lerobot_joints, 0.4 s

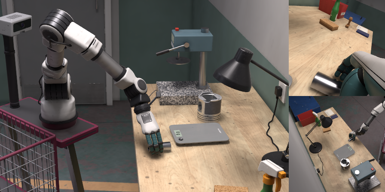R joints 133 36 61 126 77 -45 -48, 302 -656 25, 18 -13 -97, -59 -81 0, 58, tips 15 10 124, 21 83 125, 4 84 125, -12 84 122. Camera -971 -1700 894, 70 61 -37, 66 -75 1
{"j1.pos": 132.5, "j2.pos": 36.3, "j3.pos": 61.4, "j4.pos": 126.0, "j5.pos": 76.8, "j6.pos": -45.4, "j7.pos": -48.1, "grip.pos": 61, "thumb_x.pos": 15.1, "thumb_y.pos": 10.0, "thumb_z.pos": 124.2, "index_x.pos": 21.0, "index_y.pos": 82.9, "index_z.pos": 125.2, "middle_x.pos": 3.9, "middle_y.pos": 83.5, "middle_z.pos": 125.3, "ring_x.pos": -12.2, "ring_y.pos": 84.0, "ring_z.pos": 121.8}

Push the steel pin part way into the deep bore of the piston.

{"j1.pos": 132.5, "j2.pos": 36.5, "j3.pos": 61.2, "j4.pos": 126.1, "j5.pos": 76.4, "j6.pos": -45.4, "j7.pos": -47.9, "grip.pos": 50, "thumb_x.pos": 15.1, "thumb_y.pos": 20.0, "thumb_z.pos": 124.2, "index_x.pos": 21.0, "index_y.pos": 77.9, "index_z.pos": 125.2, "middle_x.pos": 3.9, "middle_y.pos": 80.5, "middle_z.pos": 125.3, "ring_x.pos": -12.2, "ring_y.pos": 78.0, "ring_z.pos": 121.8}
